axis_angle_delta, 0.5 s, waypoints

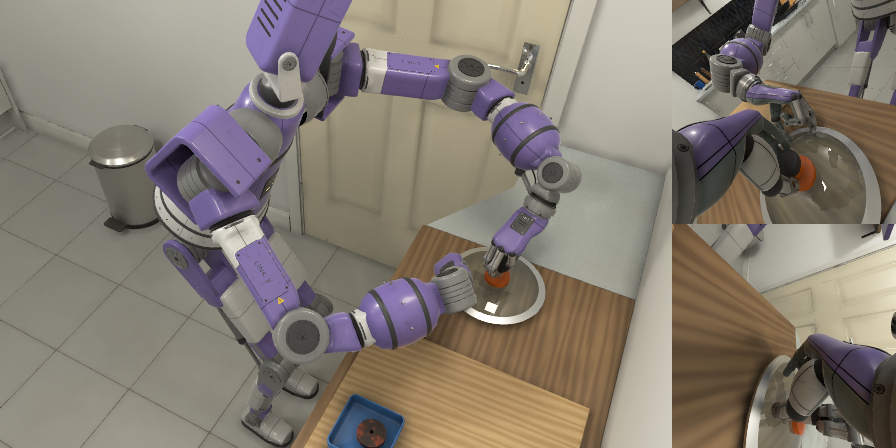R 483 60 31, 39 46 -80, -75 66 1, 26, tips 11 18 124, 14 76 125, 6 43 73, -10 41 65. L 537 117 84, 0 1 -100, 34 94 1, 43, tips 15 -17 125, 25 -75 125, 6 -75 126, -11 -43 56. Base. Camera 637 -804 1098, -33 61 -72, 88 47 0

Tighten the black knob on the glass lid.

right position: 0.2 0.1 -1.2; rotation: -0.98 0.10 -0.14 1.1; gripper: 2.6; thumb: 0.4 0.1 0.1; index: 0.2 -0.1 0.1; middle: 0.0 0.0 0.0; ring: 0.0 0.0 0.0
left position: 0.1 0.2 -0.2; rotation: 0.00 0.00 1.00 51.2; gripper: 4.9; thumb: 0.0 0.2 0.0; index: -0.1 -0.4 0.0; middle: 0.0 -0.4 0.0; ring: 0.1 0.3 1.0
base: 0.0 0.0 0.0
